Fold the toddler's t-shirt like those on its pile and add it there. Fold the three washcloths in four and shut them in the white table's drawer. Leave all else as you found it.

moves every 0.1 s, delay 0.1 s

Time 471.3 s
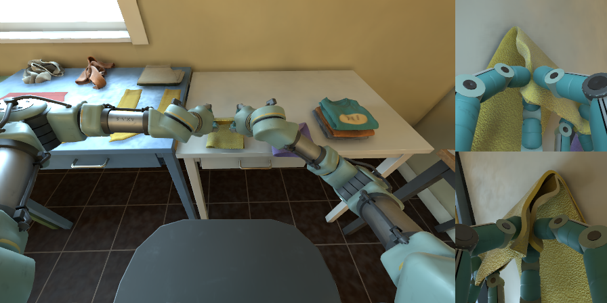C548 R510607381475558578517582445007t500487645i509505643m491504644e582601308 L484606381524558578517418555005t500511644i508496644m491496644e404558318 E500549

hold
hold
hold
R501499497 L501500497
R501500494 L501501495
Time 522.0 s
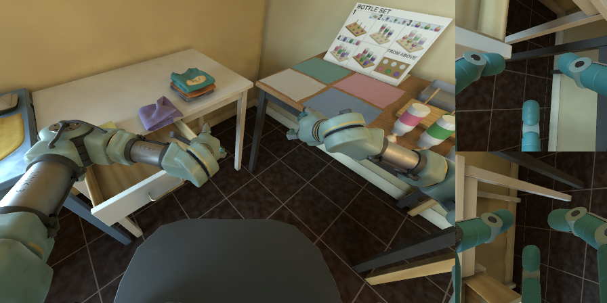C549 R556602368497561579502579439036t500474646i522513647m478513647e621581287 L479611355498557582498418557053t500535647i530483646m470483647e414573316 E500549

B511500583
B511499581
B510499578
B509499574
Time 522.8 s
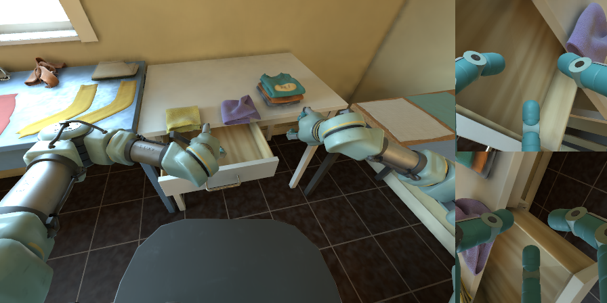C549 R557603373496561579503579439036t500474646i522513647m478513647e623582294 L481611359497557582497418557053t500535647i530483646m470483647e415573319 E500549

B506499548
B505499542
B504500535
B504500527
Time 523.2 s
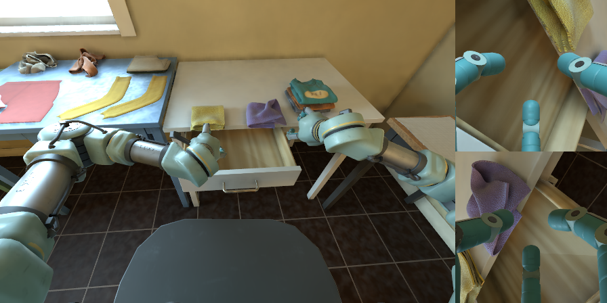C549 R559603363500561579500579439036t500474646i522513647m478513647e621582284 L482612353500557582500418557053t500535647i530483646m470483647e414574315 E500549

B503500520
B502499513
hold
hold
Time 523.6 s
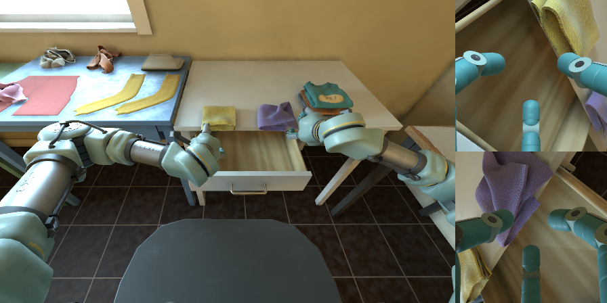C549 R556600364499561579500579439036t500474646i522513647m478513647e618579286 L479608354500557582499418557053t500535647i530483646m470483647e410570314 E500549

hold
hold
hold
L500500501t500503500i503498500m497498500
L501501504501500500500t500512500i511494500m490494500
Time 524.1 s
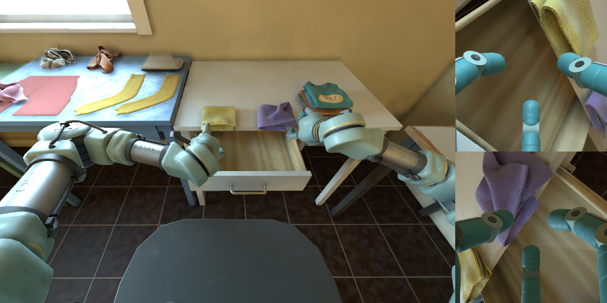C549 R556600364500561579500579439036t500474646i522513647m478513647e617579286 L479608354500557582500418557053t500535647i530483646m470483647e410570315 E500549

L502502507502500500500t500513500i511494500m489494500
L503504510i509495500
L504506514503500500500t500504500
L505507516503501500500
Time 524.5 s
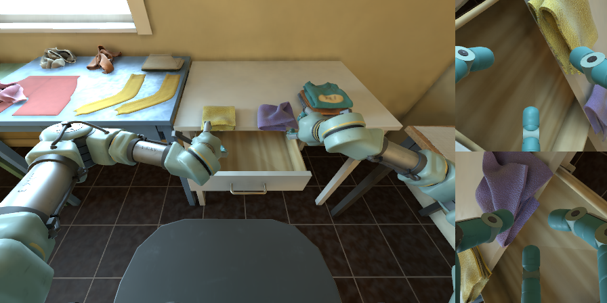C549 R556600364500561579500579439036t500474646i522513647m478513647e617579286 L480609356500556583500417556077t500547647i540477646m460477647e411571315 E500549

L505508518504501500500
L506507518504501500500
L506508518504500500500
L505507517503500499500
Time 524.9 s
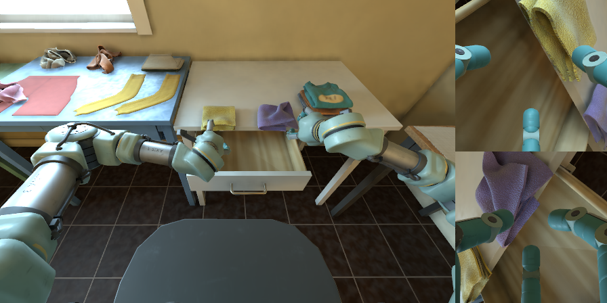C549 R556600364500561579500579439036t500474646i522513647m478513647e617579286 L482612362500553585500415553080t500548647i541476646m459476647e412572315 E500549

L504507517503500499500
L504506517503501500500
L504505516504501500500
L503503516
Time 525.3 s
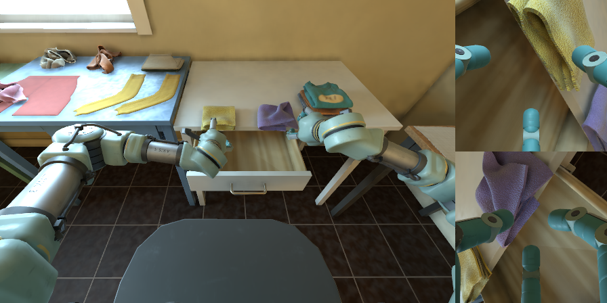C549 R556600364499561579500579439036t500474646i522513647m478513647e617579286 L484615369500550587500413550080t500548647i541476646m459476647e414574315 E500549

L502502516
L501501516501500500500
L501501515
L500501515
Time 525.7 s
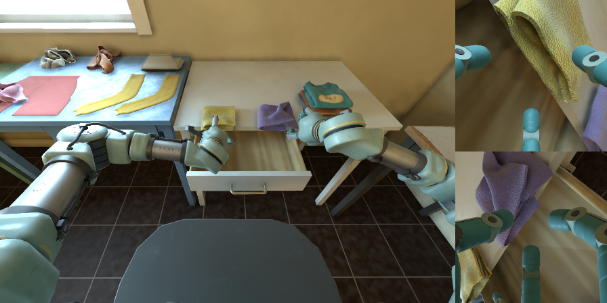C549 R556600364499561579500579439036t500474646i522513647m478513647e617579286 L485617375501548588500412548080t500548647i541476646m459476647e416573316 E500549

L500500514
L500500514
L501500514
L500500514
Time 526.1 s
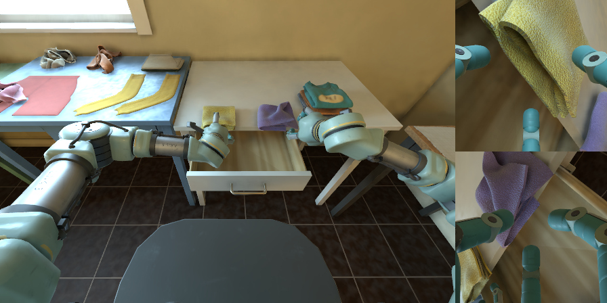C549 R556600364499561579500579439036t500474646i522513647m478513647e617579286 L485617380501547588500412547080t500548647i541476646m459476647e418572317 E500549

L500500512
L500500511
L500500508
L500499506
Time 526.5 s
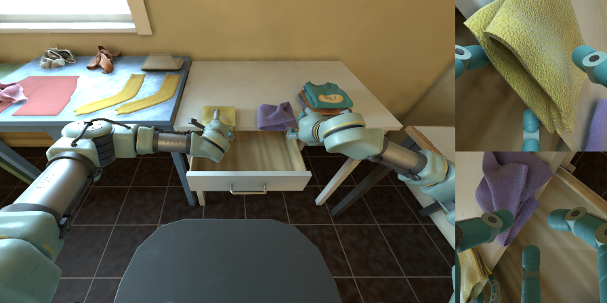C549 R556600364500561579500579439036t500474646i522513647m478513647e617579286 L485618385501547588500412547080t500548647i542476646m459476647e419571317 E500549

L500499503
hold
hold
hold
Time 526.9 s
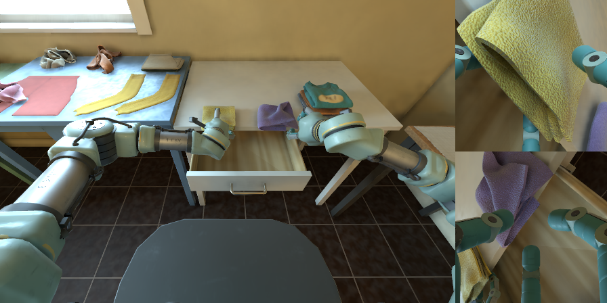C549 R556600364499561579500579439036t500474646i522513647m478513647e617579286 L486618387501547588500412547080t500548647i542476646m459476647e420571317 E500549

hold
hold
L498498499
hold
hold
Li500500501
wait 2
Lt500498500i498502500m503501500
Lt500493499i491505498m509505498
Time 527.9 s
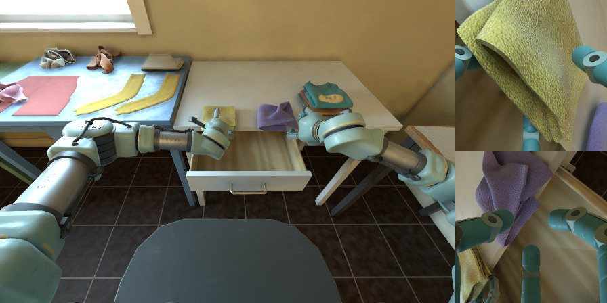C549 R556600364499561579500579439036t500474646i522513647m478513647e617579286 L485618387501547588500412547080t500548647i542476647m459476647e420571317 E500549

L499498500t500497499i497502499m503502499
Lt500491499i489506498m510506498
Lt500499501i500500501m498499501
L500497499t500500501m498499501
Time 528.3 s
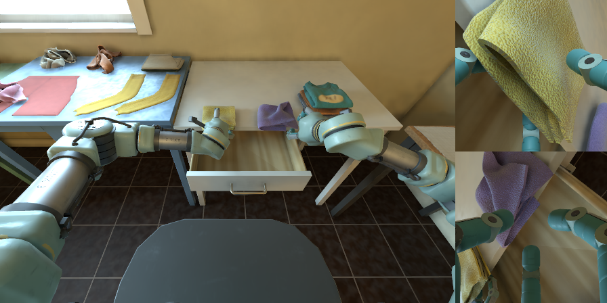C549 R556600364499561579500579439036t500474646i522513647m478513647e617579286 L485618387501547588500412547064t500541646i535479646m467481645e420571317 E500549

Lt500500501i501501501m498499501
L499497499t500499500
hold
Lt500498500i498502500m502501500
L499497499t500493498i492506498m508505498
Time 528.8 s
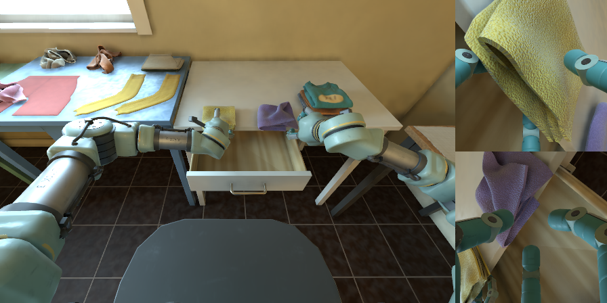C549 R556600364499561579500579439036t500474646i522513647m478513647e617579286 L485618387501547588500412547066t500541647i535478647m465480646e420571318 E500549

Lt500497500i497503500m503502500
Lt500492499i490507498m510506498
Lt500502501i502501501m498499501
Lt500499500i498502500m501501500
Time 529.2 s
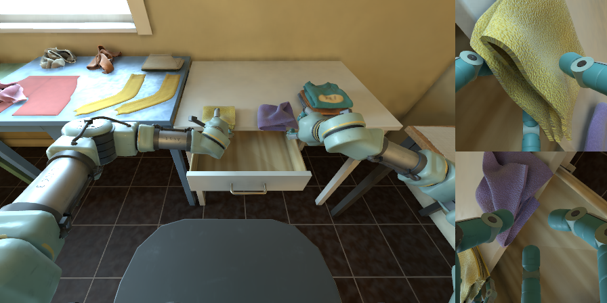C549 R556600364499561579500579439036t500474646i522513647m478513647e617579286 L485617387501547588500412547055t500536646i531481646m470483646e419571318 E500549

L500498500t500502501i502501501m497498501
Lt500498500i499502500m502501500
L499497500t500494498i493506498m508504498
Lt500488496i485510495m515509495
Lt500485495i481513493m519511493
